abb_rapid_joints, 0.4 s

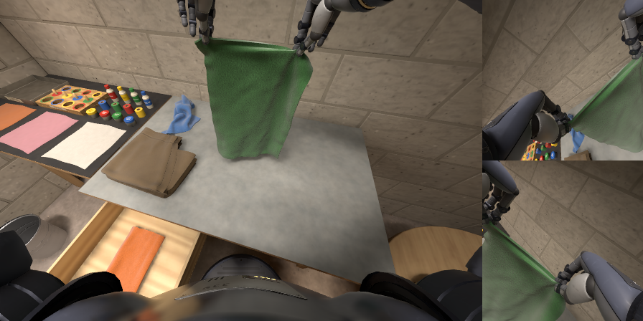R joints 124 50 -89 113 77 -69 62, 545 -133 1235, 30 17 -94, 93 15 33, 0, tips 17 39 124, 22 53 126, 8 49 126, -13 48 121, -28 49 110. L joints 129 28 -90 98 80 -88 59, 545 76 1259, 21 14 -97, -97 14 -19, 0, tips 17 -38 125, 22 -50 125, 8 -47 126, -12 -46 121, -27 -49 109. Torso joints 664. Base. Head 0 53. Camera 125 0 1367, 61 0 -80, 0 -100 0
T_ROB_R: MoveAbsJ [123.7,49.6,-89.3,112.5,76.5,-69.2,61.9], vmax, fine, tool0;
T_ROB_R: g_MoveTo 0.0;
T_ROB_R: Set_thumb [16.7,38.9,124.3];
T_ROB_R: Set_index [21.9,52.9,126.4];
T_ROB_R: Set_middle [7.7,48.9,126.0];
T_ROB_R: Set_ring [-12.9,47.5,121.4];
T_ROB_R: Set_little [-27.9,48.6,109.6];
T_ROB_L: MoveAbsJ [128.7,27.8,-90.2,97.5,80.0,-87.8,58.5], vmax, fine, tool0;
T_ROB_L: g_MoveTo 0.0;
T_ROB_L: Set_thumb [17.1,-38.2,124.6];
T_ROB_L: Set_index [21.6,-49.7,125.5];
T_ROB_L: Set_middle [7.6,-47.0,125.7];
T_ROB_L: Set_ring [-12.1,-46.4,121.3];
T_ROB_L: Set_little [-27.3,-48.7,108.8];
Set_torso [663.7];
Set_base [0.0,0.0,0.0];
Set_head [0.0,52.7];

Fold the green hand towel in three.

T_ROB_R: MoveAbsJ [123.5,50.2,-89.5,114.0,74.3,-68.6,62.5], vmax, fine, tool0;
T_ROB_R: Set_thumb [19.1,72.5,107.0];
T_ROB_R: Set_index [19.0,30.8,116.2];
T_ROB_R: Set_middle [4.7,38.5,120.3];
T_ROB_R: Set_ring [-12.9,48.4,121.4];
T_ROB_R: Set_little [-27.8,48.5,109.6];
T_ROB_L: MoveAbsJ [130.2,22.7,-92.7,93.8,79.9,-93.3,55.0], vmax, fine, tool0;
T_ROB_L: Set_thumb [19.8,-72.0,107.2];
T_ROB_L: Set_index [19.2,-29.9,116.5];
T_ROB_L: Set_middle [5.4,-37.7,120.4];
T_ROB_L: Set_ring [-12.1,-46.5,121.3];
T_ROB_L: Set_little [-28.0,-49.5,109.7];
Set_head [-0.1,52.7];
